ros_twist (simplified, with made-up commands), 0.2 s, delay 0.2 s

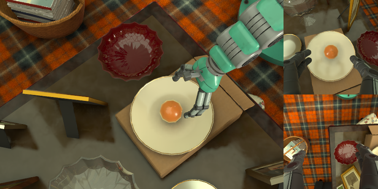R 716 -277 309, 0 0 -100, 0 100 0, 126, tips 0 -75 146, 12 74 147, -12 74 147. L 882 156 217, 50 -18 -85, -34 -94 0, 100, tips 0 59 146, 12 -58 146, -12 -58 146. Camera 1144 418 1135, -17 -34 -92, -79 61 -8

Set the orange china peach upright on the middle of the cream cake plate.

finished: true
